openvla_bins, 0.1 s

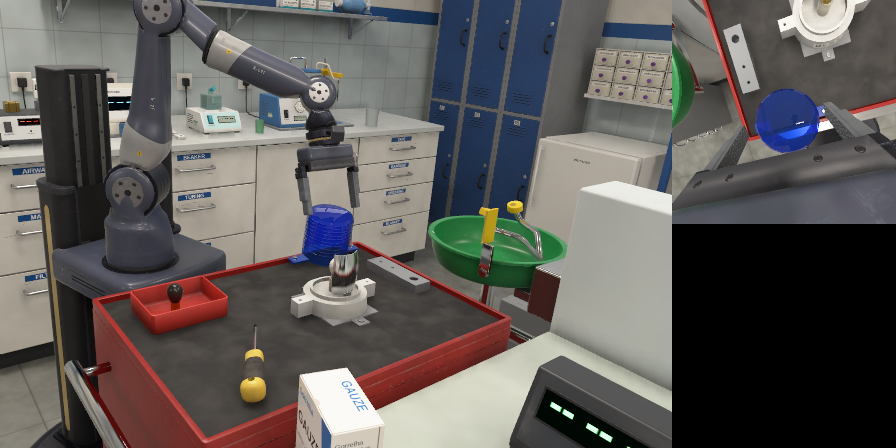R -8 -38 1178, 13 99 7, -79 14 -60, 110. Camera 1358, 7 -94 -33

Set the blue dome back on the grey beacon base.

127 137 131 128 128 128 255
